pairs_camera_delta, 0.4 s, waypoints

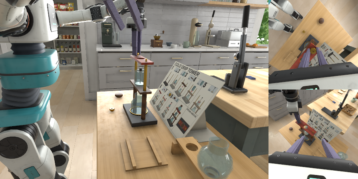R -15 -228 598, 39 59 71, 75 25 -62, 80. L 11 -192 864, -2 94 35, 45 -30 84, 29. Base. Camera 448, 3 -94 -35

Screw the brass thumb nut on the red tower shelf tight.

R: position x=+0 y=+0 z=+0 | L: position x=+1 y=-1 z=+0 rotation rx=+0.1 ry=-0.3 rz=-0.4 grip=+11 | base forward=+0 left=+0 turn_left=+0.0
